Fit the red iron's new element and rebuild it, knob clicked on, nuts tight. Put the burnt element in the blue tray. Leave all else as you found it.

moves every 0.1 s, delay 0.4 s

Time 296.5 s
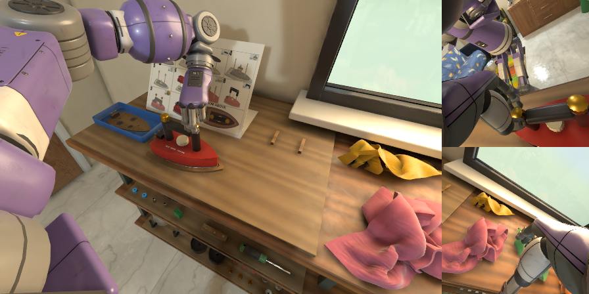C543 R594559265500600500566500575096t515488623i521606624m504606625r487607622e606542183 L482577359501600500522500597016t515471624i524439626m505439625r490458556e437521334 E541543

L500500500501500500500t500501500i500498500m500497500
Lt500504500i500494500m500495500r500500501
Lt500506500i500492500m500494501r500501505
Lt500504500r500502506
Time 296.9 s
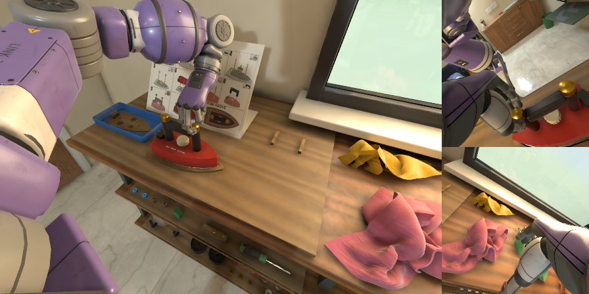C543 R594560265500600500566500575096t515488623i521606624m504606625r487607622e606542183 L482578359500600499542501591020t515473625i524438626m505437625r490458556e441520336 E541543

L500500500500499500500t500501500i500497500m501497501r500502506
L500500500500483500500r500500505
L500500500500461500500m501499500r500500504
L499500500500447500500e472504492
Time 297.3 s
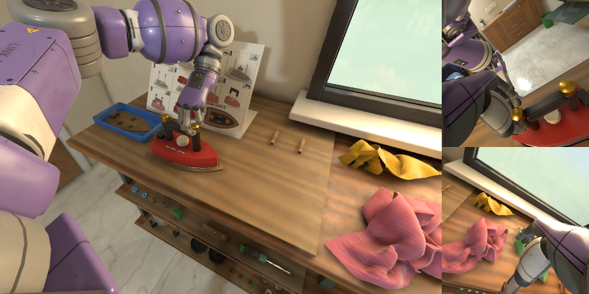C543 R594560265500600500566500575096t515488623i521606624m504606625r487607622e606542183 L482578359500600500542500591031t515477625i524431626m505432625r490459559e441520336 E541543

L499500500500442500500
L500499500500442499500
L500499500500441499500
L500500500500442499500
